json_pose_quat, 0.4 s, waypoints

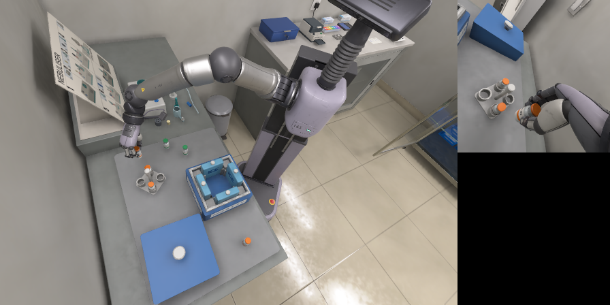R 431 -548 147, 0 0 -100, 100 5 0, 16, tips 12 23 105, 20 51 106, 5 52 105, -8 34 49. Base. Camera 738 -199 806, -55 -5 -83, -31 94 15
{"arm": {"position": [0.431, -0.548, 0.147], "rotation": [0.001, 0.691, 0.723, -0.003], "gripper": 0.016, "thumb": [0.012, 0.023, 0.105], "index": [0.020, 0.051, 0.106], "middle": [0.005, 0.052, 0.105], "ring": [-0.008, 0.034, 0.049]}, "base": [0.000, 0.000, 0.000]}

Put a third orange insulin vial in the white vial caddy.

{"arm": {"position": [0.491, -0.526, 0.096], "rotation": [0.000, 0.619, 0.785, 0.001], "gripper": 0.001, "thumb": [0.014, 0.038, 0.100], "index": [0.019, 0.042, 0.103], "middle": [0.005, 0.046, 0.102], "ring": [-0.008, 0.035, 0.048]}}
